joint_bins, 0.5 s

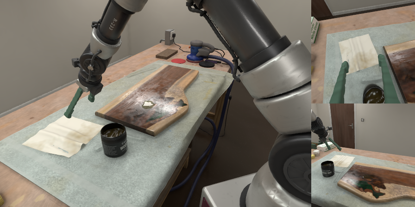R joints 56 38 5 103 147 -5 25, 443 -535 1093, 33 -46 -83, -73 -68 9, 96. Torso joints 340. Camera 357 152 1483, -25 -82 -51, -96 28 1

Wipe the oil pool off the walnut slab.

152 184 192 44 116 44 129 255 128
